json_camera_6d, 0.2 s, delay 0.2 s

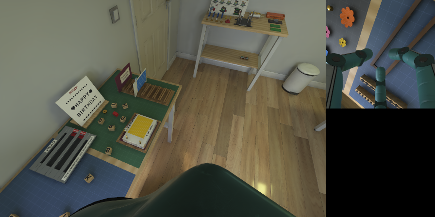R -600 587 359, -23 86 45, 45 -31 84, 32, tips 0 -24 153, 21 12 152, -21 12 152. Base. Head -52 52. Camera 737, 0 -62 -78
{"arm": {"position": [-0.600, 0.587, 0.359], "rotation": [-0.864, -0.394, 0.314, 0.447, -0.311, 0.839], "gripper": 0.032, "thumb": [0.000, -0.024, 0.153], "index": [0.021, 0.012, 0.152], "middle": [-0.021, 0.012, 0.152]}, "base": [0.000, 0.000, 0.000], "head": [-0.900, 0.902]}

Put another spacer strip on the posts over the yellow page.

{"arm": {"position": [-0.602, 0.586, 0.360], "rotation": [-0.864, -0.395, 0.314, 0.445, -0.305, 0.842], "gripper": 0.032, "thumb": [0.000, -0.024, 0.153], "index": [0.021, 0.012, 0.152], "middle": [-0.021, 0.012, 0.152]}, "base": [0.076, -0.001, -0.021], "head": [-0.899, 0.902]}
